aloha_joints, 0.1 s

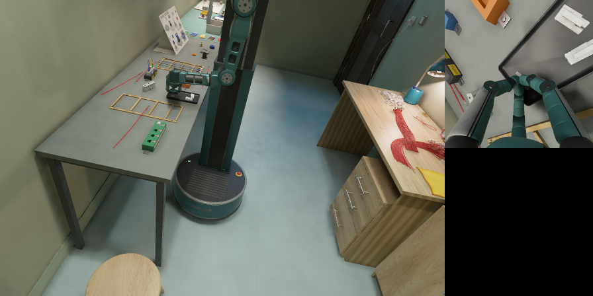R joints 77 -3 89 -68 -82 -89, -17 -328 834, -44 -16 -88, 83 31 -47, 0, tips 0 -7 154, 8 4 153, -7 4 153. Torso joints 765. Base. Camera 1385 130 1620, -78 -5 -62, -20 97 16
[1.342, -0.054, 1.558, -1.190, -1.424, -1.559, 0.00, 0.000, -0.007, 0.154, 0.008, 0.004, 0.153, -0.007, 0.004, 0.153, 0.765, 0.000, 0.000, 0.000]

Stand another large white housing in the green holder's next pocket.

[1.361, -0.073, 1.579, -1.190, -1.407, -1.568, 0.00, 0.000, 0.000, 0.151, 0.002, 0.002, 0.150, 0.000, 0.000, 0.150, 0.765, 0.000, 0.000, 0.000]
